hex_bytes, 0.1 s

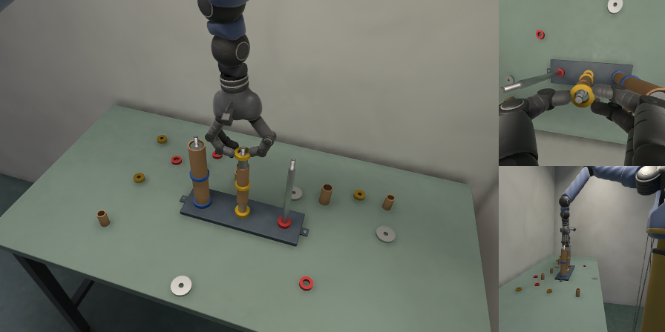R -3 614 654, 10 99 -12, -94 13 30, 30, tips 0 -28 159, 15 25 160, -15 25 160. Base. Camera 859, 2 71 71, 100 -2 0

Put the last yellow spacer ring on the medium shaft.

80180484B800800800E63800800800800800800800800800800800800
